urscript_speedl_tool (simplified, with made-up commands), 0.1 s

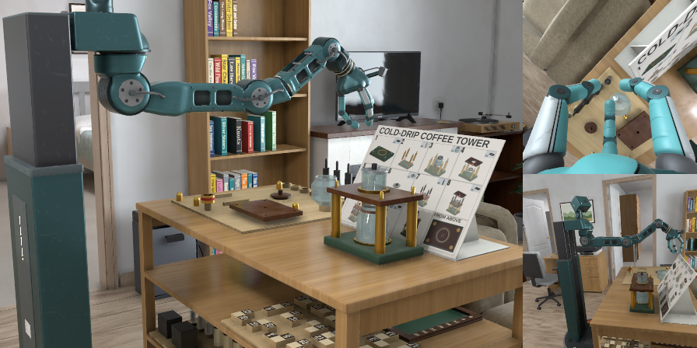R 297 180 1864, 32 95 0, -64 22 -74, 34, tips 0 -25 153, 22 13 153, -22 13 153. Base. Camera 1273, 0 18 98, 100 1 0

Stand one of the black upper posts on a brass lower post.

speedl(in_tool([-0.093, 0.011, 0.202, 0.00, 0.04, -0.01]), a=5)
rq_move(197)
set_thumb([0.000, 0.000, 0.000])
set_index([0.000, 0.000, 0.000])
set_middle([0.000, 0.000, 0.000])
set_base([0.000, 0.000, 0.00])
